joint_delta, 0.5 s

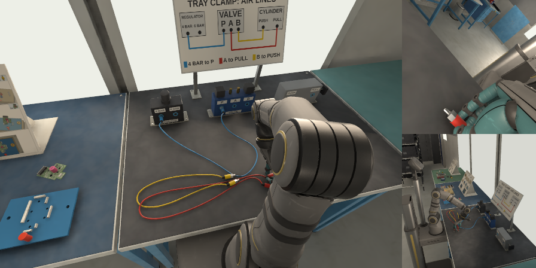R joints 20 5 -1 122 -14 87 161, 258 -134 14, 0 0 -100, -100 -6 0, 6, tips 12 28 105, 18 47 106, 3 46 105. Torso joints 436. Base. Head -12 49. Camera 16 142 555, 64 -14 -75, -21 -98 0

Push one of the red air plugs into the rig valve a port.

R466490531433437550389494t502518494i499487495m500495497
